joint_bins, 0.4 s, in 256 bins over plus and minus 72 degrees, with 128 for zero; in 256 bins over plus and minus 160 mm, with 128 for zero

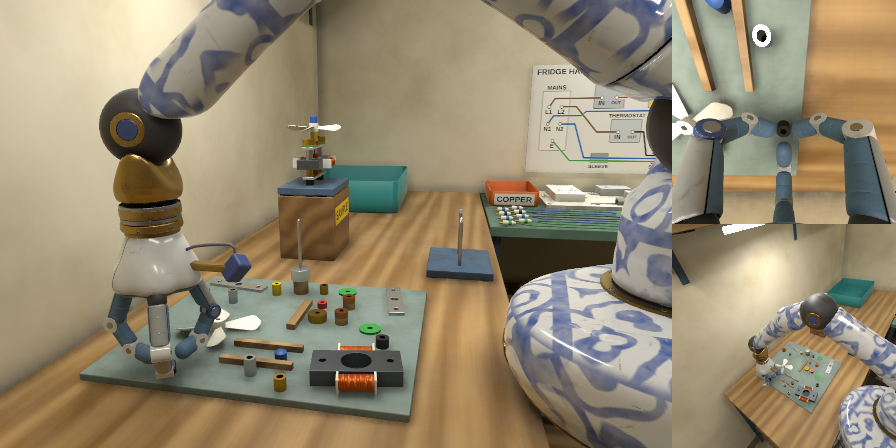R joints -18 49 4 84 -4 47 -47, 567 187 20, 0 0 -100, 35 94 0, 22, tips 0 -19 132, 16 9 132, -16 9 132. Torso joints 490. Base. Camera 211 558 290, 37 -90 -24, -92 -38 -1

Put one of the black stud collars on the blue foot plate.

128 130 128 128 128 126 128 39 128 128 128 128 128 128 128 128 128 128 128 128 128
